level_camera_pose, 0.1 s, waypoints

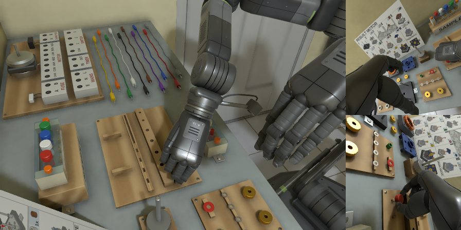R 26 494 355, -26 97 2, -22 -4 -97, 8, tips 15 30 124, 15 62 125, 6 43 74, -10 40 66, -21 39 59. L 179 277 275, 0 100 0, 86 0 51, 96, tips 15 12 123, 21 -106 124, 4 -106 125, -13 -107 122, -28 -104 102. Camera 517, 1 67 74, 100 -2 0
R507623339474597502478496403008t500500500i500500500m500500500r500500500l500500500 L545569319500600500586500551096t500500500i500500500m500500500r500500500l500500500

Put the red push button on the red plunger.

R506624339475597502477495403000t500508498i501492498m500500497r500500497l501500497
